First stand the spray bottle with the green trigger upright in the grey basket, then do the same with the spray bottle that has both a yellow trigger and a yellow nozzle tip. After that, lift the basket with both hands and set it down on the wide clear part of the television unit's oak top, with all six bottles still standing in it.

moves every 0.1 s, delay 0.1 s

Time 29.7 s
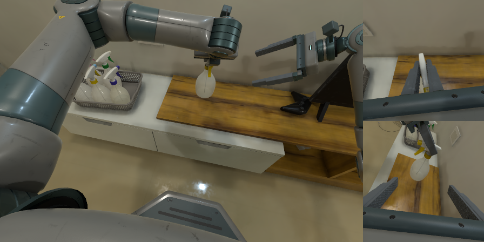C553 R569588378426557535523472593128e632599286 L527589398504567574600500494017e439540357

L448465526500503499500
L441461530500504500500e435483488
L437461535500505500500e430483483
L436464538500507500500
L437471543500511500500
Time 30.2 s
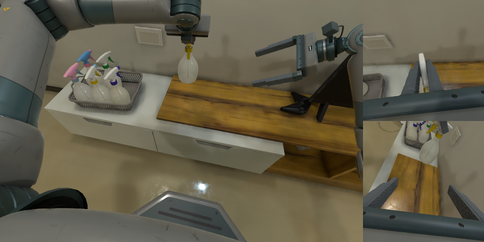C553 R569589378426557535523472593128e632599286 L506576409508567574599500489017e419534354

R500499500 L438478546500515500500
L438487547501518499500
L435495544501519499500e440513470
L430497533501517499500e441512466
L424495520501514500500e445510464
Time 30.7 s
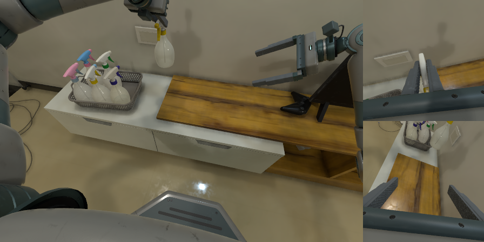C553 R569588378426557535523472593128e632599286 L477569429527568569593499464017e386536340

L420492507501509500500e447509461
L418493498501506500500e450509459
L419501492e453512458
L423513490500502500500e457514457
L437533491500501501500e466518464
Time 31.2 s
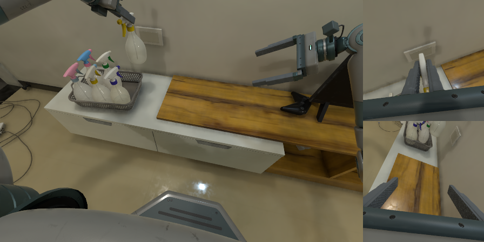C553 R569588378426557535523472593128e633599286 L446569430533567567590500456017e368540326

L454549493500501501500e476520473
L474559495e486520484
L487560497e492519491
L496556498e498517497
L500550499
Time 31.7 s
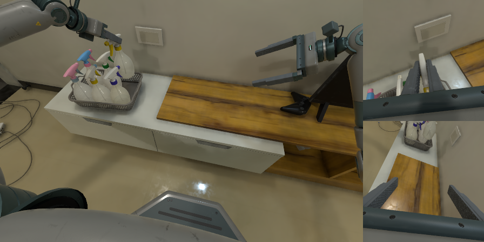C553 R569588378426557535523472593128e633599286 L431590428534567566589500455017e358547315

L501543499
L501537499
L500531499
L500526499
L500519499
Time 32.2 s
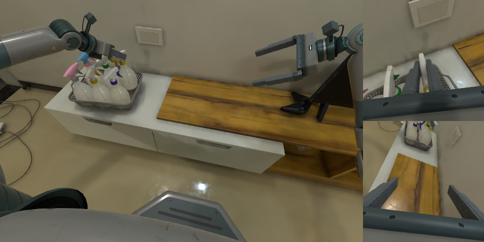C553 R569588378426557535523472593128e633599286 L431607428533567566589500455017e358553315

L501513499
R500499499 L501506499
L500503499500500500529
L500500499
hold
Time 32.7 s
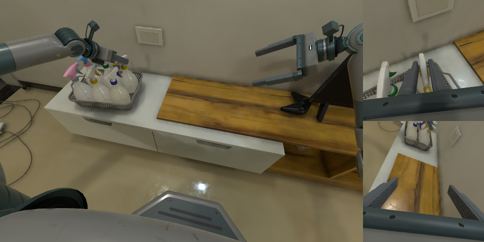C553 R569588378426557535523472593128e633599286 L431612428534567566589500455041e358555315

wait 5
L501498499
hold
hold
L501498500
hold
hold
hold
L499490497
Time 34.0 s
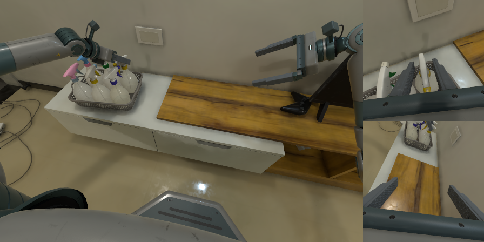C553 R569588378426557535523472593128e633599286 L431612428534567566589500455046e358555315

L498481495
L496466491
L494456490500499499500
L486448498498494494500e493484492
R499499499 L476448510496487487500e496486495
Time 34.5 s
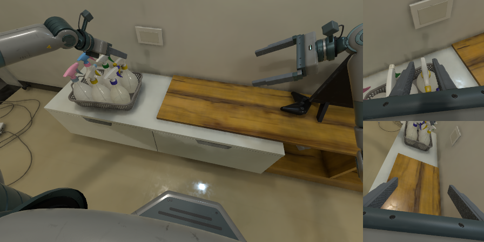C553 R569588378426557535523472593128e633599286 L429601425533567567590500455046e357553313

R493500501502499499500 L465459528493477478500e502491502
R484502502504497497500 L455473543491470471500e506498509
R466504505508494494500 L449486555491466466500e511502516
R450505508512491491489 L446495559492465464497
R433507510516488489500 L442505559493467464500
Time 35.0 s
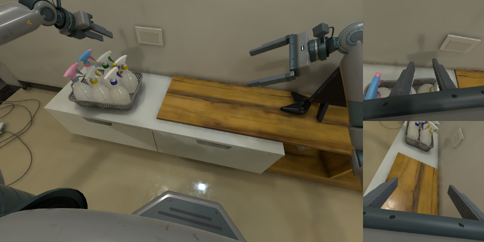C553 R562589379427558536518466592122e631599288 L413588440532563571592463491046e357549313

R426509511519487487485 L438514556496470465500
R421511511520487486500 L434525546500478469500
R421512511521488485481 L433535534504487476497
R422513511521489485500 L434542516508496484500
R425514510521489485479 L437545499511503491500
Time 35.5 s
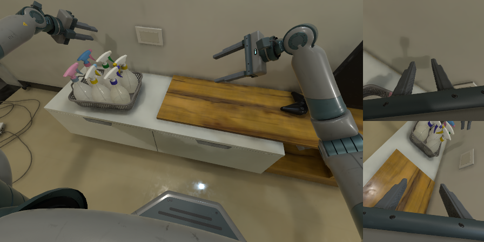C553 R528595385433563540490439579083e613602302 L385598461535549580563424519040e365561322

R426517509522491484500 L441542477511507496500
R426520508523492482480 L444536457508510499500
R424522507525491481500 L449526440505511501500
R424522507525489480496 L454518429502512502500
R423523507525485481500 L460511422500512504500
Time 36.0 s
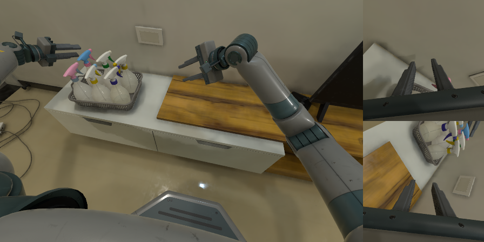C553 R496604389443564552462424552038e593604310 L362613444547540579562421503040e360573312

R423524507525481481500e453496516 L465507418498513504500
R424528509523480483500e454495514 L469507416497513505500
R427532512521480485500e454495512 L472510416496513505500
R438537518515485489500e454500507 L485520436496512505500
R451540524510491493500e456502504 L501530463497510504500
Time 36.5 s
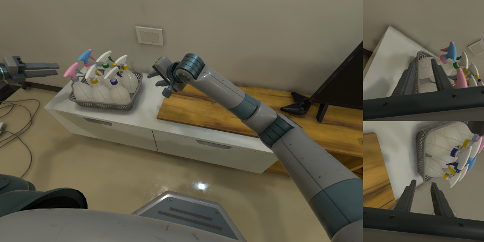C553 R465616394443560557435426513038e574602316 L348618411556546569567426495040e346565291

R467536523 L514533490
R479528519 L518528504
R490516511 L512515507
L507505504
hold
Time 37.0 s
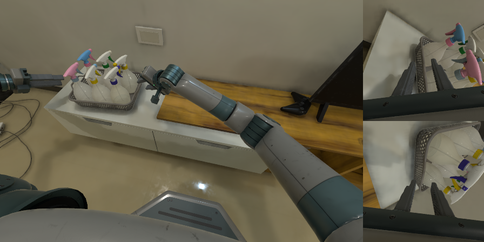C553 R455627401443559557432427508038e563603316 L353628410559548565568427492040e348570293

R501500500
L501499499
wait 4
R501498499
hold
L501498499
hold
hold
R498502503 L504501502
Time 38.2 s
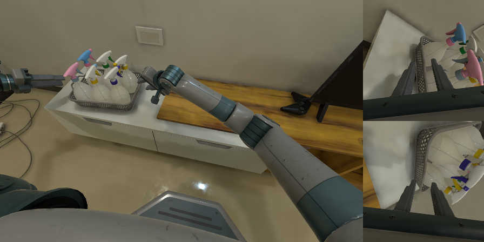C553 R455627401443559557432427508038e563603316 L353628410559548565568427492040e348570293

R494506506 L508504506
R488512512 L514509513
R483516516 L518512518
R481518518 L521514521
R482518518 L521515520
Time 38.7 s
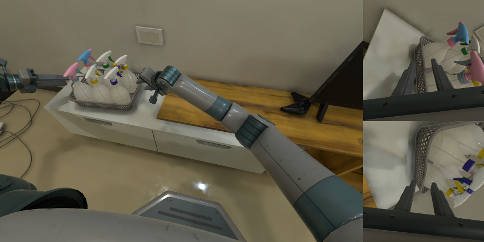C553 R451632405443559557432427508038e556603317 L357632415560548564568427492040e352575298

R485515515 L518512517
R488511511 L513508513
R493505506 L508504507
hold
hold
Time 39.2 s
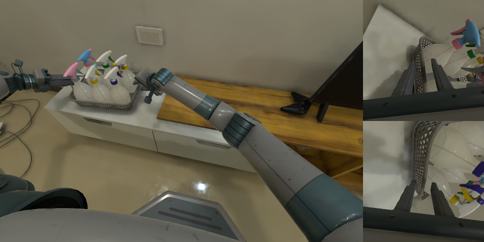C553 R445637411443559557432427508038e548601317 L363637421560548564568427492040e355579302

R500498500500500500462 L501498500500500500460
hold
hold
R500498499
hold
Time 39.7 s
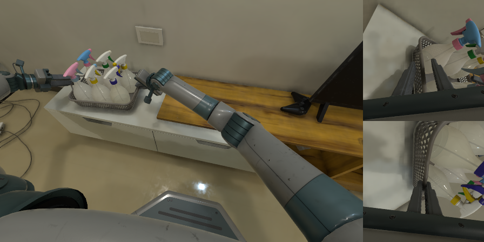C553 R445638411443559557432427508008e548601317 L364637421560548564568427492022e356579303

hold
R500497499
R500494499 L501493499
R500489499 L501489499
R500481499e502491505 L501480499
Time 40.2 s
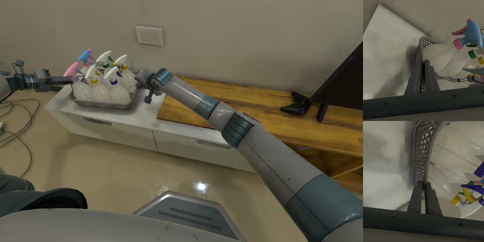C553 R446638411443560557432427508008e548601317 L363637421559548564568427492008e356579303

R500473499e503488506 L501473499
R500468499e503486507 L501468499
R500468499e502486507 L501467498
R500472499 L501472498
R500479499 L501479499
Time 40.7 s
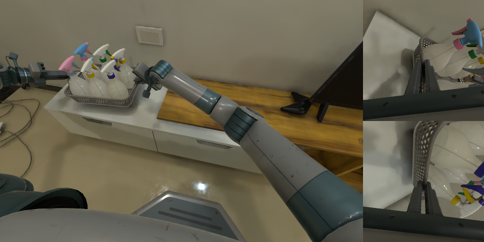C553 R445628410443560557432427508008e550597319 L363628421559548564568427493008e353574300

L501487499
hold
hold
hold
hold
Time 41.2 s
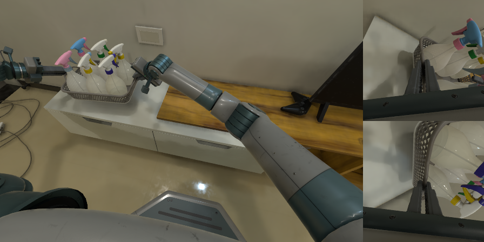C553 R445624410443560557432427508008e550594320 L363623421559549564568427492008e351571299

R504497499 L506497498
R510497498 L511497498
R521496496 L522496497500501500500
R531496493500501501500 L533496496
R545496491 L547496494500502500500
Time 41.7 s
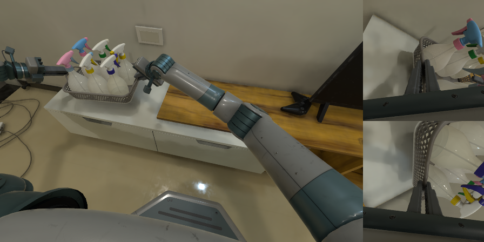C553 R450623410443560557432427508008e556596320 L367623421559549564568427492008e350570297

R556496489501502501500e553513493 L558495493
R566496487e561512490 L568495492501503499500
R572496486501502501500e566510486 L574494491
R575496486500502500500e566508483 L577494491500504498500
R577496486500502500500e565507480 L579494491
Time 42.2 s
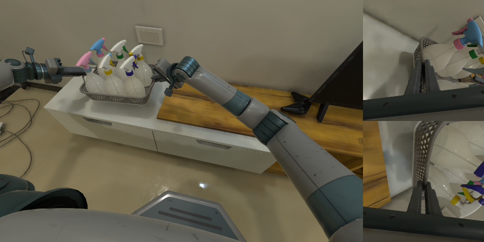C553 R472623406444559558432427509008e576600317 L390623419560548564568428491008e348567293

R577497486500502500500e564505477 L579494491499504499500
R578497486500502500500e563502474 L580495490
R577497486e562498472 L579494490500503499500
R577497487501502500500e560496470 L579495490500503499500
R573498487e555495469 L575495491500503499500
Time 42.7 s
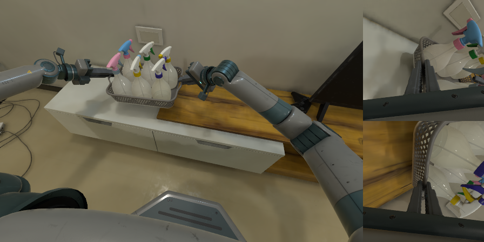C553 R507622400445559559433427511008e609602304 L425622415562549562568427489008e350566299

R570498488500502499500e550494469 L572496491500503499500e517498530
R565498489500502499500e545493470 L567496491500503499500
R562498489e541491471 L564496490499503499500e519512526
R561499490e539490470 L562496490e520526523
R565499489501501499500e540489468 L566497489e526534522
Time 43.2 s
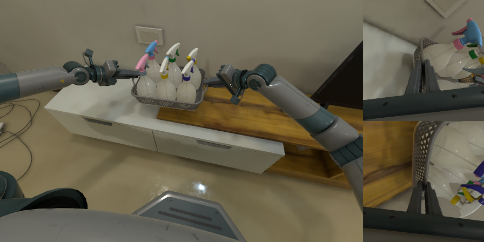C553 R532622396446559560434426513008e625599294 L451621413563548561568427488008e355567308

R570498489501502499500e540487464 L572498488500503499500e531537527
R575499488e540486461 L577498488e537536531
R577499488e538485460 L579497488499504499500e543535533
R578500488501502500500e534486460 L580498488e548534533
R578500488e530487460 L580498488499504499500e552532533
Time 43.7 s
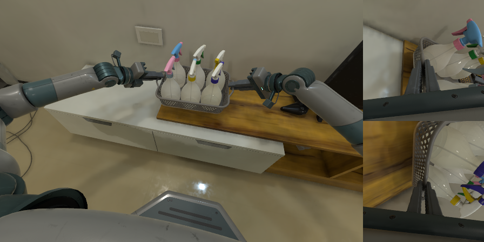C553 R561622391447559560433427514008e641593279 L480621409564548560567427487008e368583319

R577502488501502499500e526489462 L578502488e555530531
R574505488502503499500e521492465 L576504489500504499500e556528528
R567509490e516495470 L568509490e554525523
R557514491 L559513490e548523517
R541519494501502499500 L542519492e536519510
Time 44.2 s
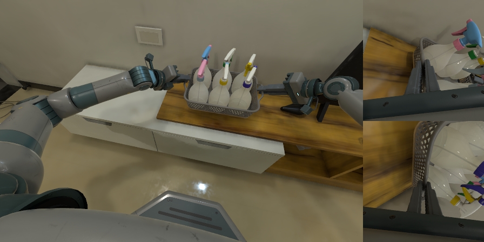C553 R595624386448559562434426515008e653588261 L514624405565548559567427485008e394599332

R525522496 L526523494e523515503
R511520499 L512521496e512510500
R504516500 L504516497e505507498
R500509501 L501509497e502502500
R499504501501501499530 L500504497499501500530e501499501
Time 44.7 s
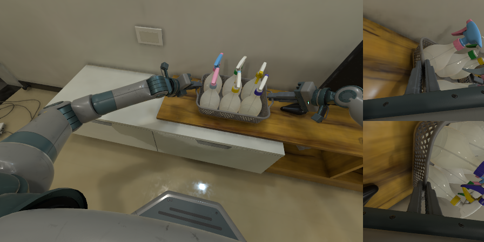C553 R604633384448559562434427515008e653591258 L523632404566548558566427485008e401605332

hold
hold
hold
L499501500
L499500500
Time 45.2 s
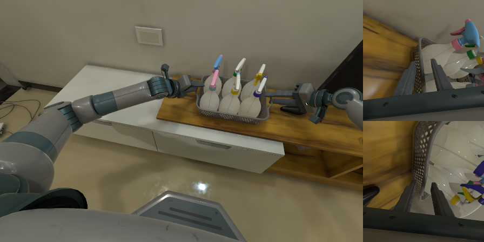C553 R604633385449559563433427515038e653591259 L523633404566548557566427485038e401605332

hold
hold
hold
hold
R499499499
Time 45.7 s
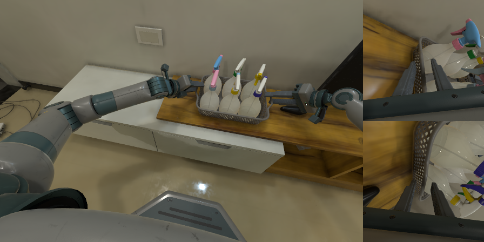C553 R603634385449559563433427515038e653591259 L523633404566548557566427485038e401604332

L499499500
hold
hold
R503494495 L495496496
R508487488 L490492491
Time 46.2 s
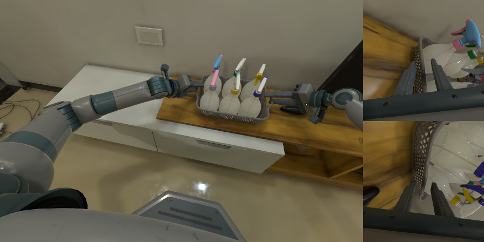C553 R603634385449559563433427515038e653591258 L523633404566548557566427485038e400604332

R518476477 L481484483
R526467467 L474475477
R532461460 L469464473e466480491
R532461458 L468456472e464473493
R527467466 L470453473e466470494
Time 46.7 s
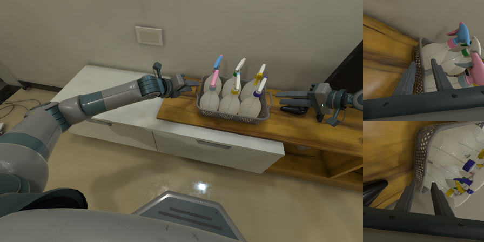C553 R611624375450559563433427515038e659585249 L515626397566548557566427485038e392601329

R519476475 L473455476e471471495
R510486486 L479464481
L485475487
L492485493
hold
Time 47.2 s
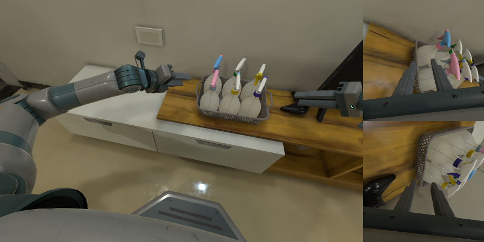C553 R619615365449559563433427515038e663577238 L505609388566548557566427485038e379590326

hold
hold
hold
hold
hold
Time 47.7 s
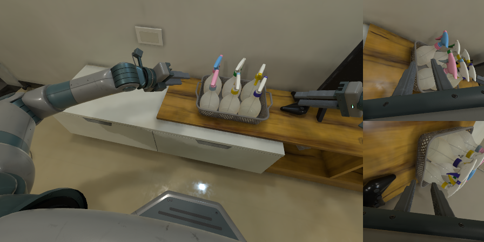C553 R619615365449559563433427515038e663577238 L504608388566548557566427485038e379590326

hold
hold
hold
hold
hold
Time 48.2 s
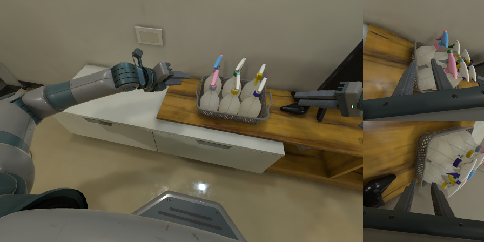C553 R619615365449559563433427515038e663577238 L504608388566548557566427485038e379590326

done
